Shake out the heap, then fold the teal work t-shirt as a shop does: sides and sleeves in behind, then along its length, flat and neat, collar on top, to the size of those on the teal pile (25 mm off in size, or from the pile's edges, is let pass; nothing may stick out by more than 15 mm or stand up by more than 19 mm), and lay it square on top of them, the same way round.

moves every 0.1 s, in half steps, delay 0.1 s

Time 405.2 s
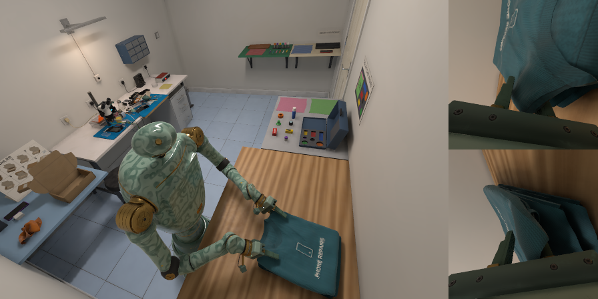C542 R524755346587547484456588518032e406738334 L543755392574547452456588519032e465735480

R517502500 L503496497499500501500
R517504500 L504496499
R517504500500500497500 L504496499
R517504500 L504496499
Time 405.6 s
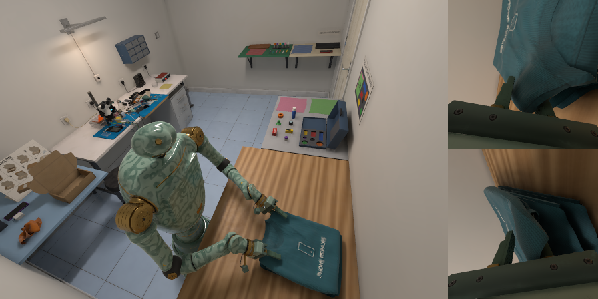C542 R527755346587547483456588518032e409738335 L544754391573547451455588518032e465735479

R517504500 L503496500
R516504501 L503496500
R511500500 L503498500
R507496501
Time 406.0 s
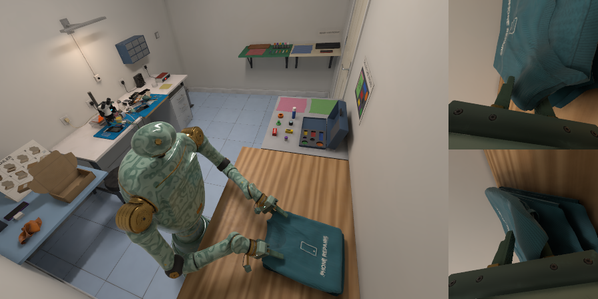C542 R530755346587546483456588517032e412737335 L544753391573547452455588518032e466735479

R503494500
R501490501
hold
hold
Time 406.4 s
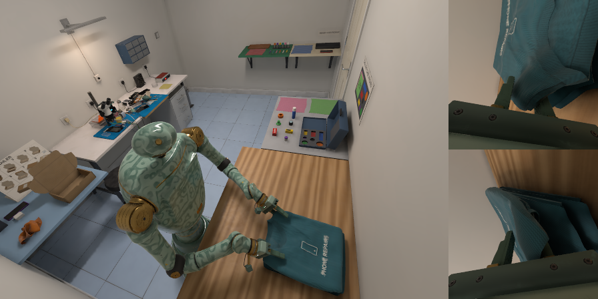C542 R530753346587546483456588517033e412737335 L545753391573548452455588518032e466735479

hold
hold
R492498503503500506500 L494498503503500508500
R484498507506500514500 L487498507507500516500
R482498510507500518500 L486498508508500517500
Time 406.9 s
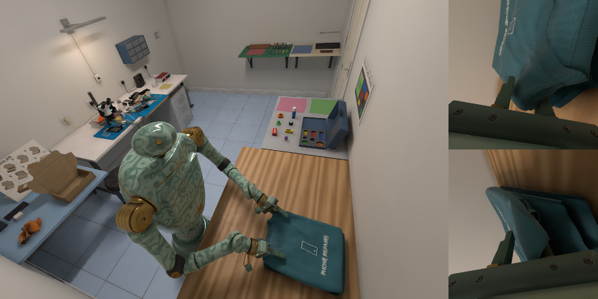C542 R529753346585549484453587519033e412737335 L544753392571551452451585519032e467734479

R480496511508500520500 L486498508507500516500
R474496511507500516500 L480498511506500514500
R467498513506500511500 L473498513504498513500
R463498514504500510500 L470498515504498510500
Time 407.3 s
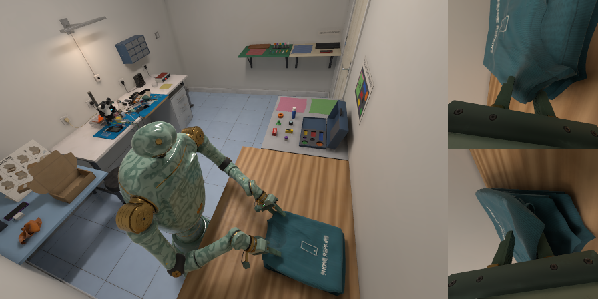C542 R524753349579561487443579523033e411738337 L540753394565561455442578523032e467734480

R462498515503500511500 L470496515504500510500
R460496517504500510500 L467494515504500510500
R459490515504500507500 L466490517503500508500
R456488515503500506500 L465486518503500506500
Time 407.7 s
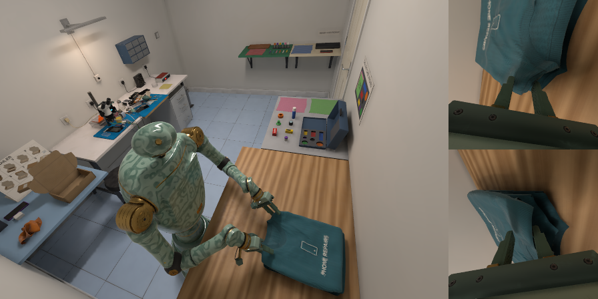C542 R515752352574567489437574525033e407739340 L533752397560567457436573525032e465735482

R459488515501500507500 L467488515503500506500
R475492508 L480494508
L493498501
hold
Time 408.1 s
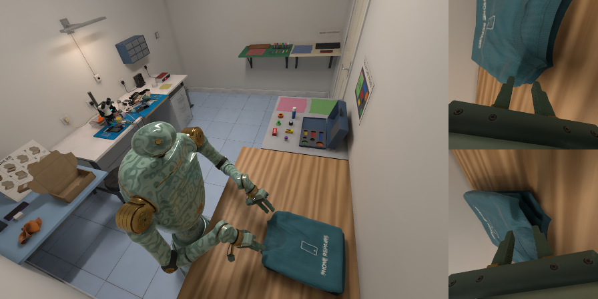C542 R508750354571569490435571526033e404740342 L527750400558570458434571526032e463735483

R500500500
hold
hold
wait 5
R517476483500502508513 L517476492506498506514
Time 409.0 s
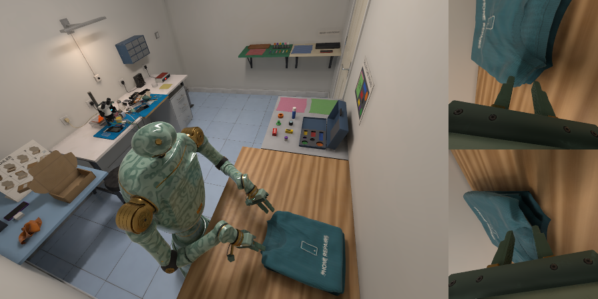C542 R508750354571569490435571526033e404740342 L527750400558570458434570526032e463735483

R534452466503504517525 L535452482511496514526
R541444459504504521500 L544444476513494516500
R538444459503504523512 L543442475513494516512
R536440462501504521500 L540440478513494516500
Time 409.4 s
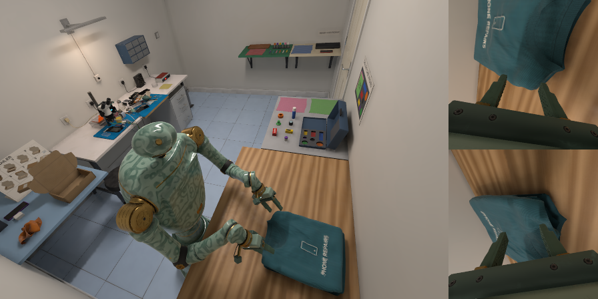C542 R517739346560579490426560529070e422735345 L536739395551579467426560529070e474731467

R540442461503504520513 L543442478513494516513
R552450462503504523500 L557448475514494517500
R567458468501502524513 L569456473515496518513
R572458471501502524500 L574458475515496518500
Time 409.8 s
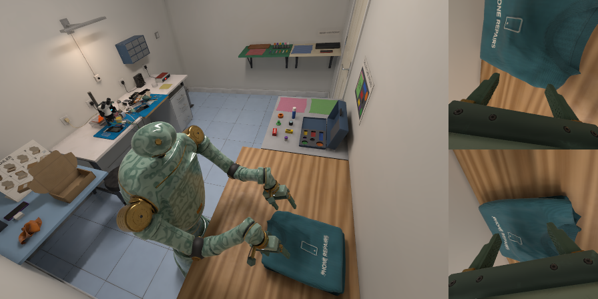C542 R528728338545589490417546531096e444721348 L548727389540589477417546532096e487719448

R572456473503504523514 L575458476515496518514
R568458475503504523500 L571458478514496517500
R565460475501504521500 L565460478513498516500
R543472480501502513500 L545472486510498510500
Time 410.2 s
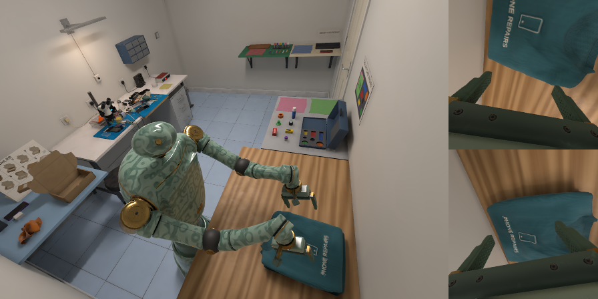C542 R544719332527596490410529534110e462696343 L563719383527596488411529535110e499694435

R514488489
hold
hold
L501500501
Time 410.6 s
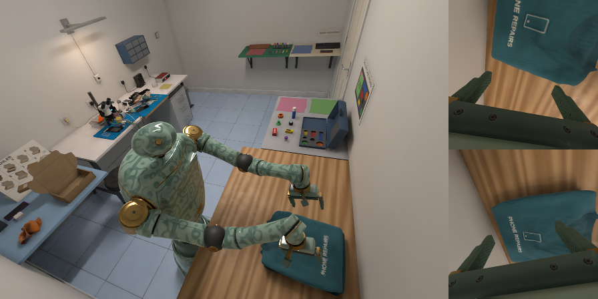C542 R545717331526596491410527534110e464691342 L565717383526596490410527535110e500689434

hold
hold
R499498499
hold
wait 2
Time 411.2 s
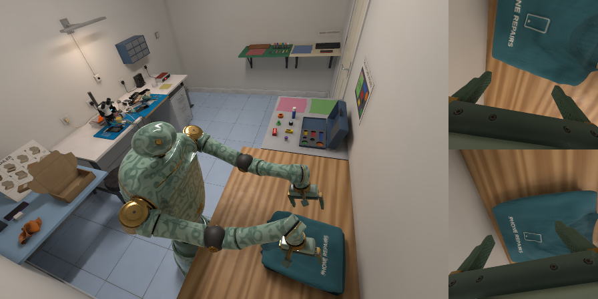C542 R546717331526596490410528534110e464691342 L566717383526596490410528535110e500689434

R499506501 L499506501e499510496
R500522500e504524507 L500522500e499526493
R500540500e507542510 L500538500e500544492
R500550500500500503500e506552509 L500550500500500503500e501554493
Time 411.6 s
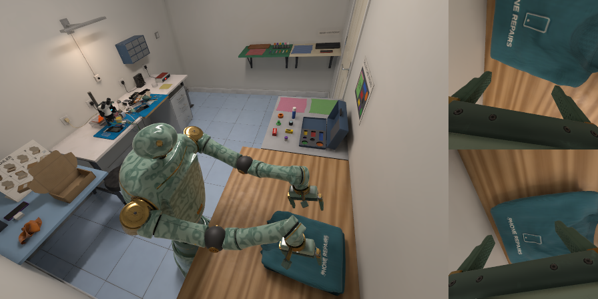C542 R546722331526596491410528534110e464696343 L566722383526596490410528534110e500694433

R500548500e508556509 L500548500e503558492
R500542500e508558511 L500540500e503560492
R500540500e508558511 L500540500e503560492
R499540501e507558513 L499540501e501562490
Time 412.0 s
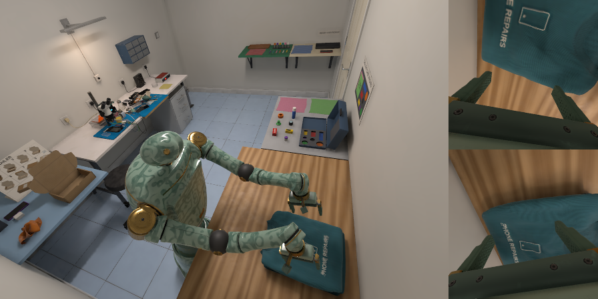C542 R546733330525596491410527534110e466709345 L566733383525596490410527535110e500708431

R499540501e507558516 L497538500e500562489
R497532500e510554518 L497532500500500497500e499558484
R497520500499500499500e511544523 L499518501e497548477
R499504501e508520520 Le496522482
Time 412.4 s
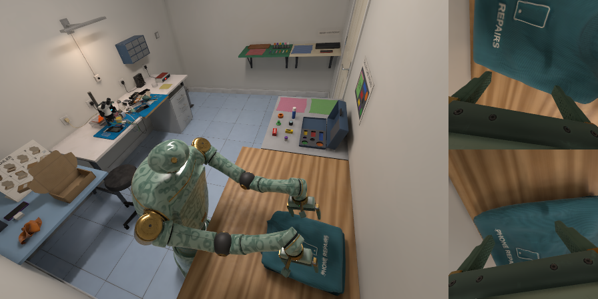C542 R546740330526596490410527534110e468721349 L566740383526596490410528535110e500721427

R499496501 L497496500
hold
hold
hold
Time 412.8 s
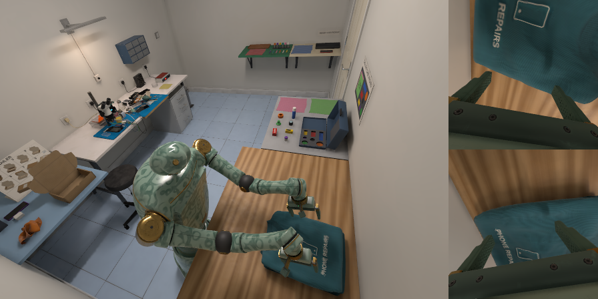C542 R546740331526596490410528534110e468721350 L565740383526596490410528535110e500721426

R493508479504500510500e504490476 L510508521504500510500
R485512456508500517500e509476455 L520514543507500518500
R485514445508502520500 L527518550507498521500
R483514446508500520500 L525516551507498521500
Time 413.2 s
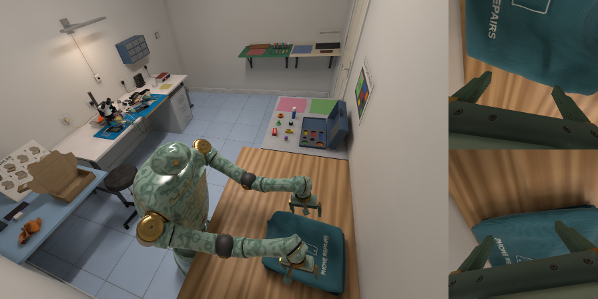C542 R544742323515599494408516536110e470716343 L569743390515599494408516535110e504716429

R482514448508500520500 L524514552508500520500
R486512452508500520500 L522512545508500520500
R490506470 L514508528
R496500490501500504500
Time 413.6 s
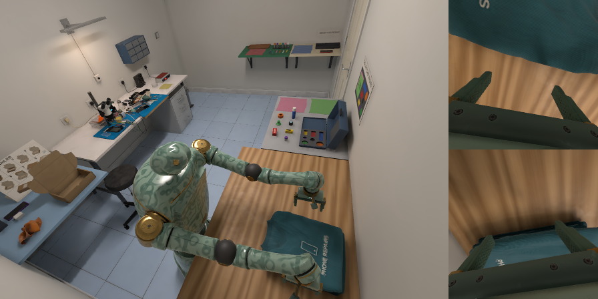C542 R541745312502600499407502536110e472706333 L574745399501600499406502535110e510704432

hold
R499498501
hold
hold
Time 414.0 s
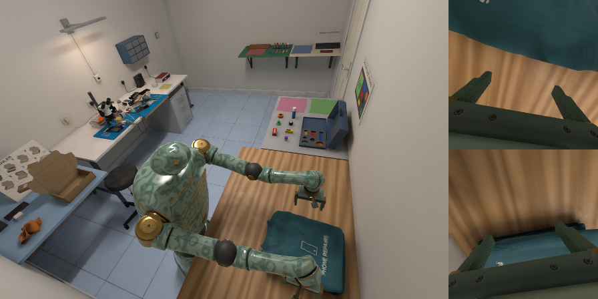C542 R540745313501600500407501536110e472705333 L574745399502600499406502535110e510705432

hold
hold
R499498501
hold
R499498501
R499498501
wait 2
R501518504503502497500 L497516497499502501500
R503538508504504496500 L494534491496504501500
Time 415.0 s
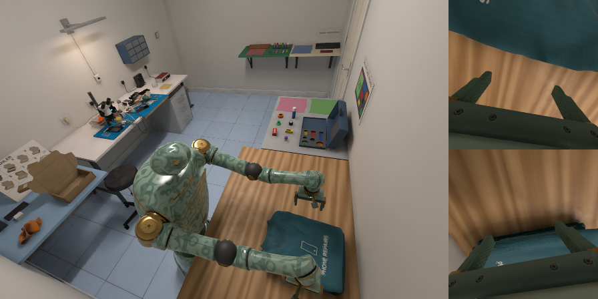C542 R541745313502600500407501536110e471707333 L574746399502600499407502536110e510705433

R503546511504504496500 L496542490494504500500
R503544511504504496500 L494544489494506500500
R504542510504504496500 L493542490493506501500
R503540508504504496500 L493538490493504501500
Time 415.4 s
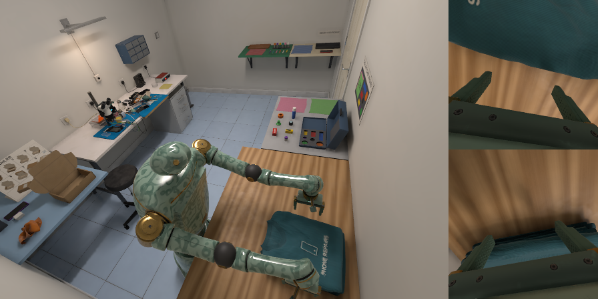C542 R542756315505600503408503539110e470712333 L573755397501600495408503539110e509710433

R503526511 L494522489
R504506513 L494506486
R504498516 L494500486
R504498516 L493498487
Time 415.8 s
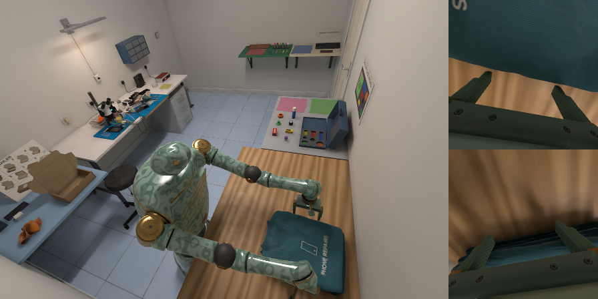C542 R543760318506600505409504540110e470713334 L572760394500600492408503540110e508711433

R504500516 L493498487
R504500516 L493500484
R504498516 L493500484
R506498514 L494498486
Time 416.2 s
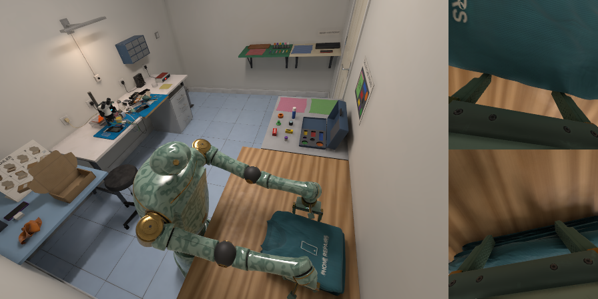C542 R544760321506600505409504540110e470712336 L570760391500600493408503540110e507710431

R506500514 L493498487
R504500516 L493498487
R503500511 L496500493
hold
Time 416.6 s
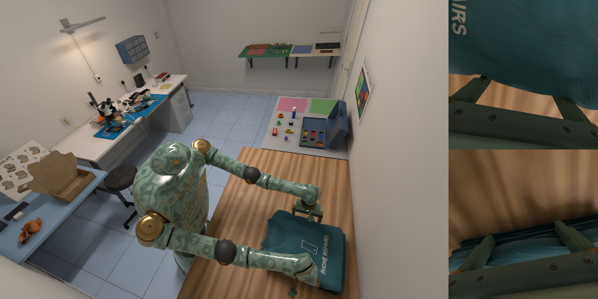C542 R545760324506600505408503540110e471711337 L569760388500600493408503540110e507709429

hold
hold
L500498500
hold
hold
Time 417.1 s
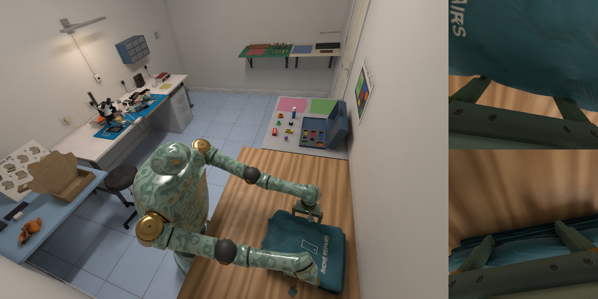C542 R545760324506600505408503540110e471711337 L569760388500600493408503540110e507709429

hold
hold
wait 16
R500500500
R496498493 L503498508
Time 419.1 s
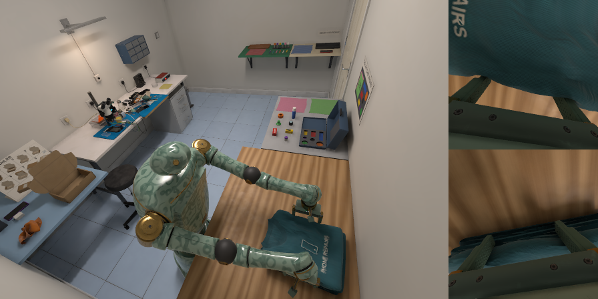C542 R545760324506600505408503540110e471711337 L569760388500600493408503540110e507709429

R493498484 L506496517
R492498480 L507496521499500499500
R493496479 L507496521
R492496480 L506496520
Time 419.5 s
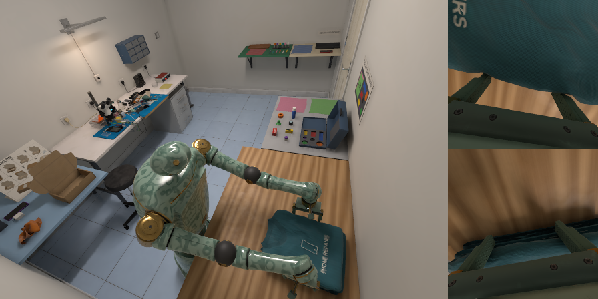C542 R544760320506600505409504540110e470713335 L571759392501600492408504540110e507711432

R492492480 L506490520
R492466486497502497500 L504464516500500497500
R493434490494502494500 L501436510500500492500
R492422494492500494500 L497422508500500489500
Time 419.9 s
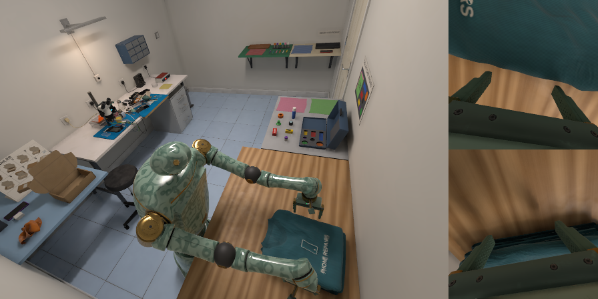C542 R542753317509600503409507541110e470714336 L572752395504600492409507540110e507713433

R493426493492500494500 L497426508501500490500
R496454496 L500456506
R499484499 L499486501
hold
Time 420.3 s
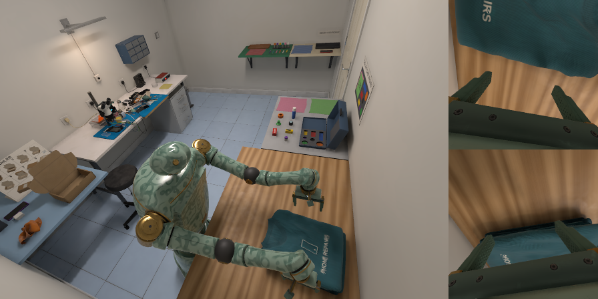C542 R541742316511599499409511541110e470713338 L572742396508599492409511540110e507712432

hold
hold
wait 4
R501476518496500496500 L494476489500498494500
R504454533492498491500 L492456475500496489500
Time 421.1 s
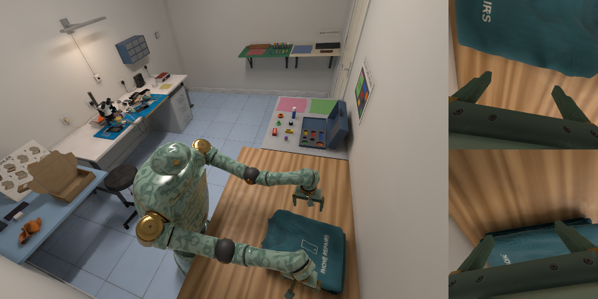C542 R541742316511599499409511541110e471713340 L572741396509599492409511540110e506712431

R504448538492498491500 L489448472500496486500
R504452535492498494500 L490452473500498489500
R503470523494498497500 L494472483
L497492494500500497500
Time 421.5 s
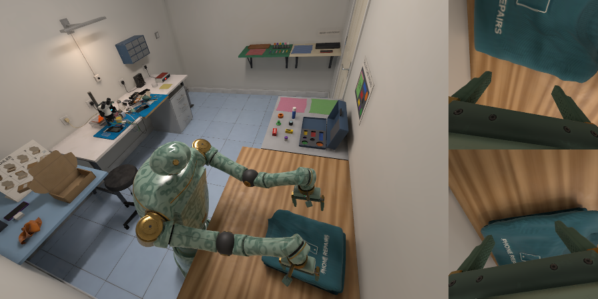C542 R543731324517598493410519538110e472712347 L570731390517598493409519538110e505710426

hold
hold
R504476513497500494500 L492476489499500496500
R510454527496498490500 L485456476496498493500
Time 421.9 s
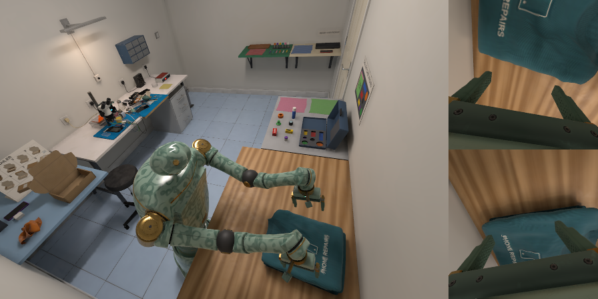C542 R543731325518598492410519538110e472712348 L570730390519598493410520538110e504710425

R510444533497498489500 L479446470494498491500
R510450530496498490500 L482450473496498490500
R507470518497498494500 L489470483
hold
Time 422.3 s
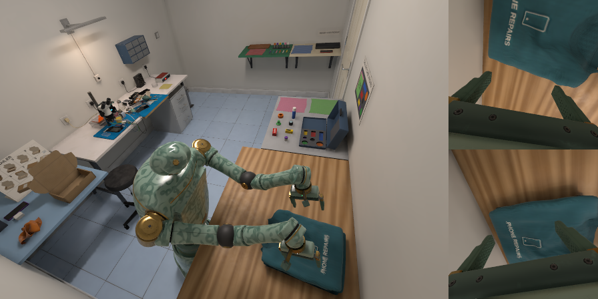C542 R545720331526596490411527536110e473708352 L566720383525596490411527536110e501708420

hold
hold
L499498501
hold
R499514490501500501487 L506514509500500503487
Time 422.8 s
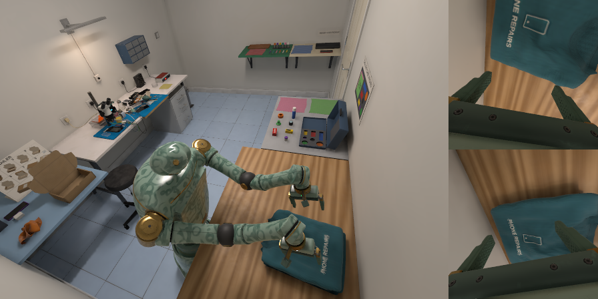C542 R545720331526596490411528536110e473708352 L566720383525596490411527536110e501708420

R497540472506502506500 L517542523500502508500
R497560460510502510486 L525562534499502513475
R499566456513500510500 L528568537499502516500
R499564456511500509487 L525566537500502514486
